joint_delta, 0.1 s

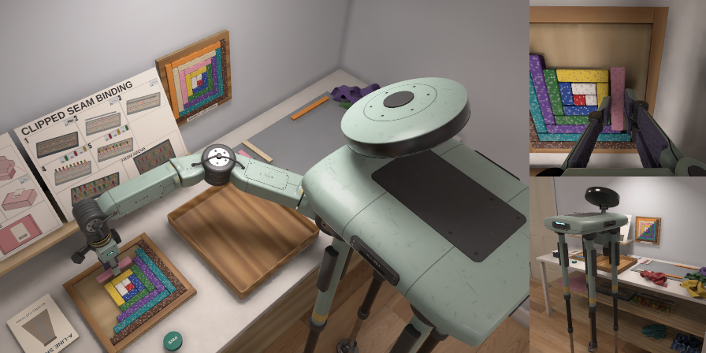R joints -29 102 -99 60 -75 88 -7, 562 562 59, 0 0 -100, 100 9 0, 21. Torso joints 602. Base. Camera -230 635 1203, 52 -42 -74, -61 -79 2

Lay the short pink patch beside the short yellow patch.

R500497498501498497500490
